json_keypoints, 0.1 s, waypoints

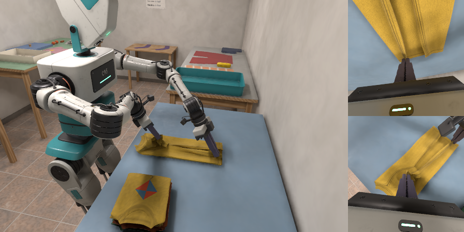R 382 18 66, 39 33 -86, 61 -79 -3, 3. L 675 -17 43, 52 -9 -85, 18 98 0, 2. Base. Camera 639 -863 691, -17 86 -49, 98 21 3
{"right": {"points": [335.1, -22.2, 169.5, 374.7, 26.9, 66.8, 388.5, 8.8, 66.0]}, "left": {"points": [613.0, -5.2, 144.9, 677.2, -5.6, 42.9, 673.2, -27.6, 42.9]}, "base": [0.0, 0.0, 0.000]}

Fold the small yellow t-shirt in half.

{"right": {"points": [341.9, -2.0, 146.0, 374.2, 53.6, 44.2, 389.6, 40.8, 44.0]}, "left": {"points": [611.8, 4.6, 134.5, 677.4, 3.1, 33.5, 673.9, -16.7, 33.5]}, "base": [0.0, 0.0, -0.001]}
